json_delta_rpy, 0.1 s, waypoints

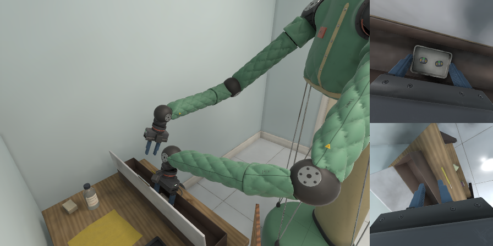R 924 66 886, 36 19 -91, -81 -43 -41, 32. L 846 280 782, 25 25 -93, 71 -70 0, 89. Camera 674 934 1487, 7 -89 -45, -100 -5 -6

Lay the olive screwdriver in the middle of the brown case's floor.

{"right": {"position": {"x": 0.8, "y": 0.3, "z": -0.3}}, "left": {"position": {"x": -0.1, "y": 0.1, "z": 0.9}, "rotation": {"roll": -0.3, "pitch": -0.4, "yaw": 0.7}, "grip": 0.75}}
